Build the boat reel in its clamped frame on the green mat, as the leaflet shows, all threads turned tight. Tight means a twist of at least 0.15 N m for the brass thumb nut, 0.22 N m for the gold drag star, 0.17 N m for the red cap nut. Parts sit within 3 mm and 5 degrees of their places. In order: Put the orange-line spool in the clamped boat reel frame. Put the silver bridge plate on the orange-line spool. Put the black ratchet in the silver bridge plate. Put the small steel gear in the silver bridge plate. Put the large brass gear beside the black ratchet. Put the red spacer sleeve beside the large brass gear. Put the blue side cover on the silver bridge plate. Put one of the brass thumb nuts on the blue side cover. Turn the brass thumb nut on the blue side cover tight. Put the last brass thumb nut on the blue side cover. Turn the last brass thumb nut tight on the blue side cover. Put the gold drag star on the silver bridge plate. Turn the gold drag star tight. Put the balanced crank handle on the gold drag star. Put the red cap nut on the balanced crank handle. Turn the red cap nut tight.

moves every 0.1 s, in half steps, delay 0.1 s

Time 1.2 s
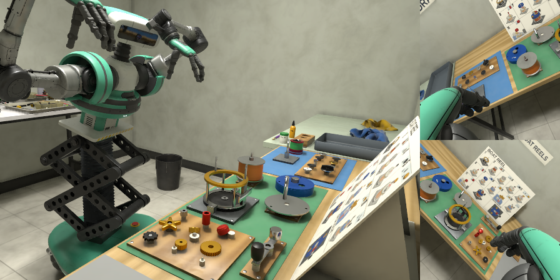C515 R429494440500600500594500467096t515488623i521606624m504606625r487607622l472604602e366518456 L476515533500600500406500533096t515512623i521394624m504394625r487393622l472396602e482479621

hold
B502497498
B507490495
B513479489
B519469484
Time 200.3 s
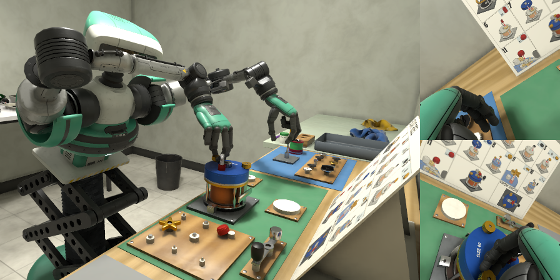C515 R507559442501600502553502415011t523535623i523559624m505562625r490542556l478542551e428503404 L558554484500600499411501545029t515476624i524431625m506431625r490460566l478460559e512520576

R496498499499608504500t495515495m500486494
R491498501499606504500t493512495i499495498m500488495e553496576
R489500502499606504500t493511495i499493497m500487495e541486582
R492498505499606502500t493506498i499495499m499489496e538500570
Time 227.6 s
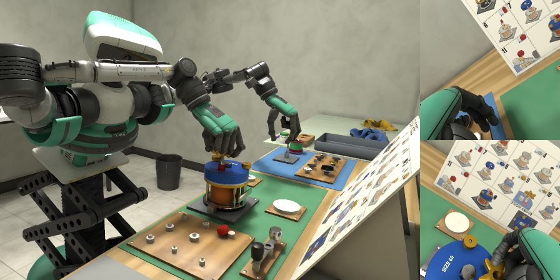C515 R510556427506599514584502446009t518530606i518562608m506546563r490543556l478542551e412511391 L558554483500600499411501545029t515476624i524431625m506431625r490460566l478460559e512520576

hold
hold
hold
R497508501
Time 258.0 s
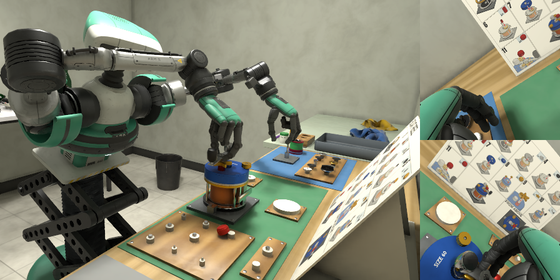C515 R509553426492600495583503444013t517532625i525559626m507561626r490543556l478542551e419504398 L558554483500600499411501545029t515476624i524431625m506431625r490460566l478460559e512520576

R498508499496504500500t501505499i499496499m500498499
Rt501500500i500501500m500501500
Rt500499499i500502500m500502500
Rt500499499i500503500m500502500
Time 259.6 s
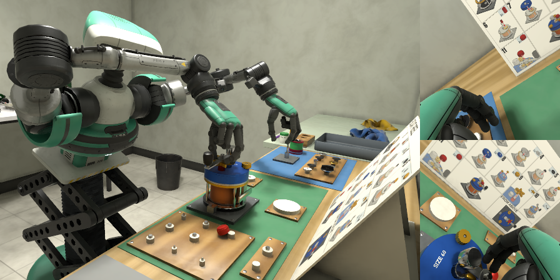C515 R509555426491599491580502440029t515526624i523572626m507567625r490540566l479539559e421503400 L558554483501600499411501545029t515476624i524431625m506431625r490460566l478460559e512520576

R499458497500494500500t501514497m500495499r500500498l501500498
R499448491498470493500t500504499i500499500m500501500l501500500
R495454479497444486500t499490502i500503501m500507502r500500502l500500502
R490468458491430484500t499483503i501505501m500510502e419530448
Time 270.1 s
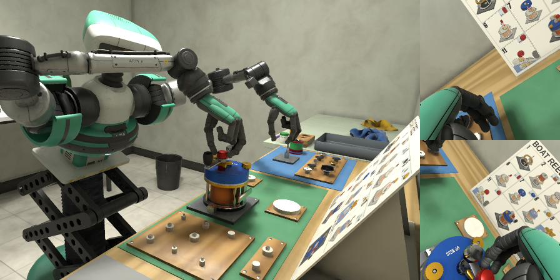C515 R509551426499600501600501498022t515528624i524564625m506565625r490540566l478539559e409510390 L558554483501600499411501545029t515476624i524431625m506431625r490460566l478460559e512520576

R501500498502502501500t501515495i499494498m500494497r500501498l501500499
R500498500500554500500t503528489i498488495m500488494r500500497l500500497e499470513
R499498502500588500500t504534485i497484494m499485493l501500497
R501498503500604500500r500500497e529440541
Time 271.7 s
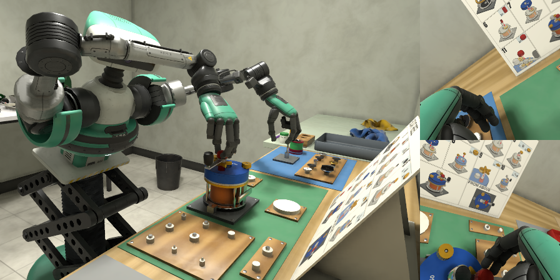C515 R509551426500600502556502417023t514527624i523565625m506565625r491540561l479540555e421497404 L558554483500600499411501545029t515476624i524431625m506431625r490460566l478460559e512520576

R497502501501384498500t501500500i501499500m500498500r499500505l500499504
R500500500501390498500i501497500m500496500
R500498500501396498500t501499500l500500504e481554467
R500498500501430498500i500499500m501500500r500501502
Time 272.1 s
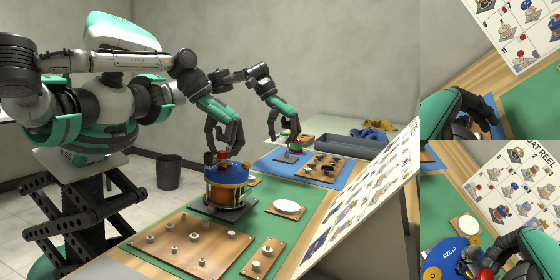C515 R509551426500600501599501488023t515527624i524565625m506564625r490539564l479539558e409509391 L558554483500600499411501545029t515476624i524431625m506431625r490460566l478460559e512520576

R500498500503476499500t501511498i499497499m500496498r500501499l501500499
R497500501502530501500t502525492i498491497m500490495r500500497l501500497
R498500499500574500500t504534487i498486495m499485493r500500497
R499498502500598500500t503529489r500500497l501500497e519442535
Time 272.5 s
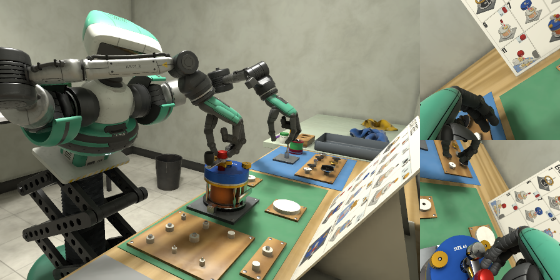C515 R509551426500600502600500509018t515530624i524563625m506563625r490540565l479539558e408512389 L558554483500600499411501545029t515476624i524431625m506431625r490460566l478460559e512520576

R502498501500608500500t504530487i498485495m499484493r500500497
R502498501499612502500l501501498e556442562
R503498499499614502500t504528488i497487495m499486493r500500497l500500498
R503498499497614501500t504525490i497488496m499487494l500500498e576466576
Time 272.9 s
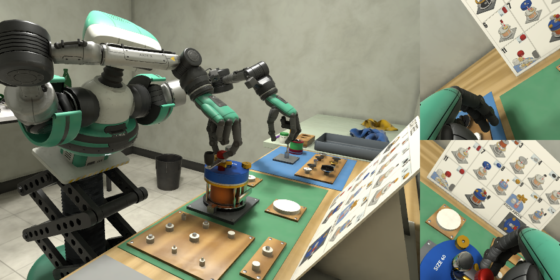C515 R509551426500600503578502437016t514531624i524562625m506563625r490540561l479539555e415500398 L558554483501600499411501545029t515476624i524431625m506431625r490460566l478460559e512520576

R501498496497614501500t504522491i498490496m500489495r500501497l500500498
R501498498497590501500t502512496i499495498m501494498r500500499l500500499
R501498498497550501500t500501500i501500500m501500500r500500501l500500501e533498536
R501498498500492500500t500499500i500501500m500501500
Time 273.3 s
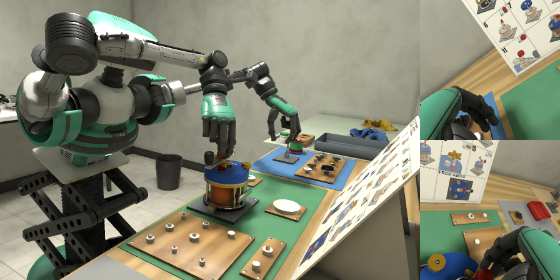C515 R509551426500600502511502401017t514530623i524562624m506562624r490540558l479540553e430496412 L558554483501600499411501545029t515476624i524431625m506431625r490460566l478460559e512520576

R501500498500432500500i500502500m500502500
R498500499500396500500t501500500i500503500m500502500r500500501e429508432
R497500501500386500500t500499500m500503500
R497498501501384498500i500501500m500502500e425538427
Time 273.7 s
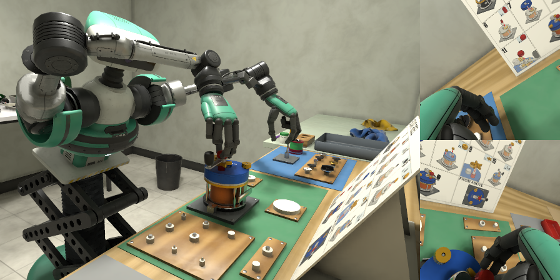C515 R510551426500600502547502412022t515527624i524564624m506564625r490540560l478539554e423497406 L558554483500600499411501545029t515476624i524431625m506431625r490460566l478460559e512520576

R498500499501382498500
R498500499501386498500t500504501i499498501m500496501r500500506l501500505
R500500500501392498500e468556460
R500498500501410498500t500504500i500497500l500500504
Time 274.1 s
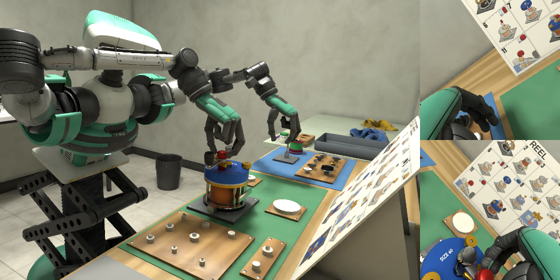C515 R509551426499600501598501478023t515527624i524565625m506566625r490540561l479539555e410507392 L558554483500600499411501545029t515476624i524431625m506431625r490460566l478460559e512520576

R500498500503454499500t501509497i500497499m500497498r500501501
R500500500503502499500t502520492i499492497m500492495r500500497l500500498
R499500502502552501500t502523491i498491497m500491495
R499498502499588502500t502523492m500491496r500500497l501501497e513448528
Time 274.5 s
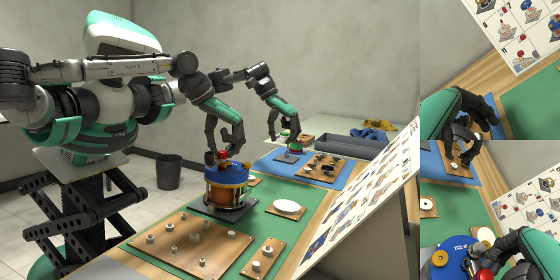C515 R509551426500600501599500515018t515530624i524563625m506563625r490540565l479539559e408513389 L558554483500600499411501545029t515476624i524431625m506431625r490460566l478460559e512520576

R502498501499606502500t504527490i498488496m499488495r500500497l501501497
R502498501500612500500t505528489m499487495r500500497e547438556
R503498499498614499500i498487495m499486494r500500497l500500498
R501498498497614501500t505527490i498488496m500487495r500500497l500500498
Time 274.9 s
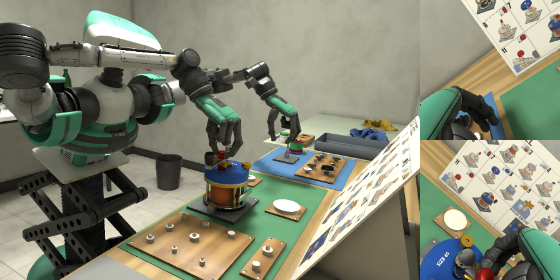C515 R509551426500600503584502445017t514531624i524563625m506563624r490540561l479540555e414501397 L558554483501600499411501545029t515476624i524431625m506431625r490460566l478460559e512520576

R501498498499614502500t504525491i498489497m500489496l500500498e576472576
R501498498499606502500t503519494i499492498m500492497
R501496498497570501500t501507498i500497499m500498499r500500501l500500501
R501498498497532501500t500500499i500501500m500501500
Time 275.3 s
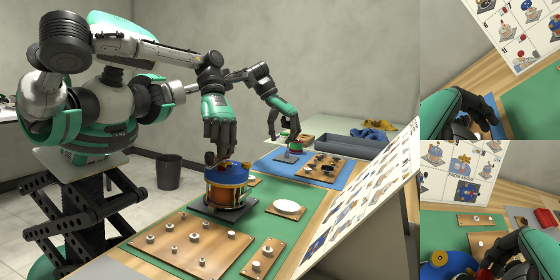C515 R509551426501600503517502401017t514531624i524563625m506562625r491540559l479540553e429495412 L558554483501600499411501545029t515476624i524431625m506431625r490460566l478460559e512520576

Rt500499500i500502500m500501500
R499498497500504500500t501499500i500503500m500502500
Rt501499500i500503500m500503500
Ri500501500
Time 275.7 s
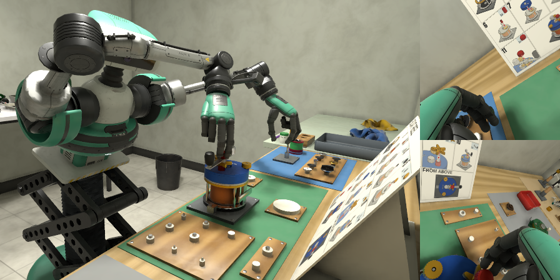C515 R509551426500600502503502400022t513527624i524564625m505564625r491540560l479540554e432496414 L558554483501600499411501545029t515476624i524431625m506431625r490460566l478460559e512520576

R500498500500492500500
R499500502500450500500e468496473
R497500501500408500500
R496498500500388500500e423516426
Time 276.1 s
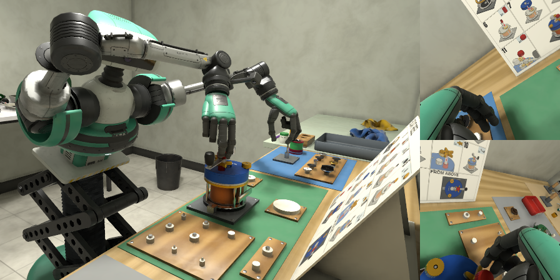C515 R510551426500600502518502402024t514527624i524565625m505566625r491540560l479540554e429495412 L558554483500600499411501545029t515476624i524431625m506431625r490460566l478460559e512520576

R497498501501384498500t500499500r500500502l500500501
R499498502501382498500e428546430
R499500502501382498500t501503500i500499500m501498500r499500506l500499505
R500500500501388498500t501505500i500497500m501496500e458558452
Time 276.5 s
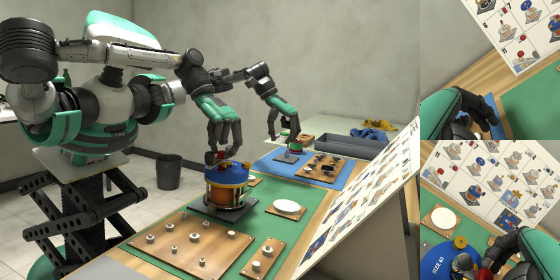C515 R509551426499600501586501449025t514526624i524565625m505566625r491540561l478540555e413502396 L558554483501600499411501545029t515476624i524431625m506431625r490460566l478460559e512520576

R498498499503396499500
R500498500503432499500t501504499i499499500m500498499
R500500500501478498500t502517494i498493498m499492496r500501498l501500498
R500498500500530500500t503529488i498487495m499487493r500500497
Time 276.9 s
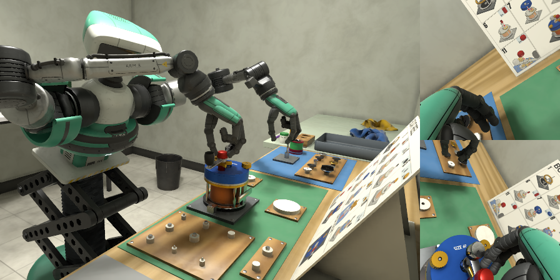C515 R509551426500600501599500517020t515529624i524564625m506564625r490540566l478539559e408513389 L558554483501600499411501545029t515476624i524431625m506431625r490460566l478460559e512520576

R500498500500574500500t503533485i498485494m499485493e503456520
R501498503500598500500t503533486i498484494m500485494r500500497l501500497
R502498501500608500500m500485494r500500497e537438548
R503498499500612500500t505531486
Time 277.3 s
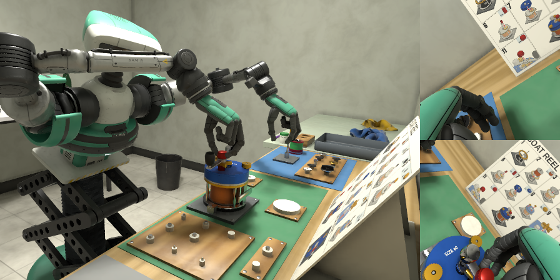C515 R509551426500600502596501473016t514532623i524563624m505563624r490540563l479539557e410506393 L558554483501600499411501545029t515476624i524431625m506431625r490460566l478460559e512520576

R501498498498614499500t505528488i497487495m499486494r500500497l500500498
R501498498497614501500t505525490i497489496m499489495l500500498e581486563
R501498498499614502500t504522492i498491497m500490496r500501497l500500498e582490572
R499498497499590502500t502511497i499495499m500495498r500500499l501500500
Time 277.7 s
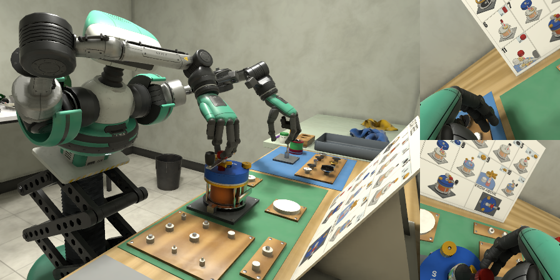C515 R509551426500600502545501411016t514531624i524562624m505562624r490540560l479540554e424498405 L558554483501600499411501545029t515476624i524431625m506431625r490460566l478460559e512520576

R499496497497550501500t500501500i501500500m501500500r500500502l500500501
R499498497500494500500t500499500i500501500m500501500r500500502e496494500
R499498497500432500500i500502500m500502500l500500501e453496461
R498498499500396500500t500499499i500502500m500502500
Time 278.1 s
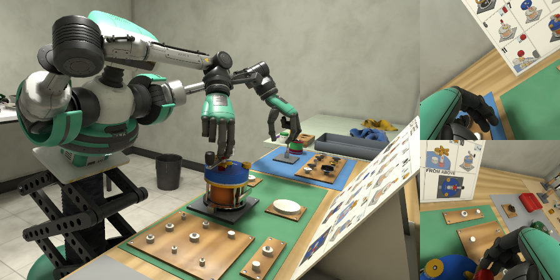C515 R509551426500600502510502401020t513529624i524563625m506564625r490540560l479540554e431496412 L558554483500600499411501545029t515476624i524431625m506431625r490460566l478460559e512520576

R497500501500384500500i500503500m500503500e424528424
R499500502501382498500t499499500i500502500m500501500
R499500502501382498500t499499500i500499500e435552435
R497500501501386498500t501498501i499497501m500496501r500500506l500500505
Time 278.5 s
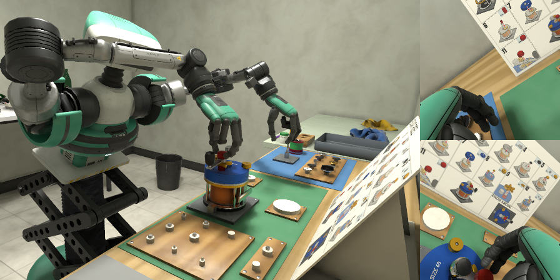C515 R509551426500600501580501440024t513527624i524566625m506566625r490540560l479540554e415502397 L558554483501600499411501545029t515476624i524431625m506431625r490460566l478460559e512520576

R498500499501392498500
R501500498501410498500t502501500i500501500m500501500e488544476
R500500500503452499500t502512497i499497498m500497497r500501500l501500500
R499498502502502501500t503524492i499491496m500491495r500500497l501500498
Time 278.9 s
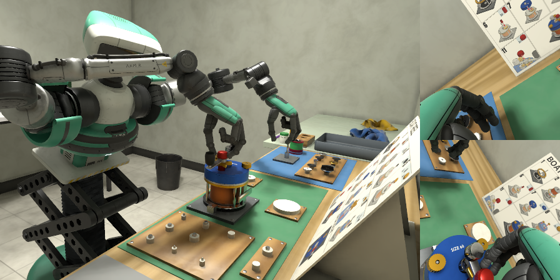C515 R509551426500600501599500513024t514526624i524564626m506564626r490540566l478539559e408513389 L558554483500600499411501545029t515476624i524431625m506431625r490460566l478460559e512520576

R499500502500554500500t504535485i498483494m500484493
R499498502500588500500m499484494r500500497l501500497
R499498502500604500500r500500497e529442541
R502498501500612500500m499484493r500500497l500500498
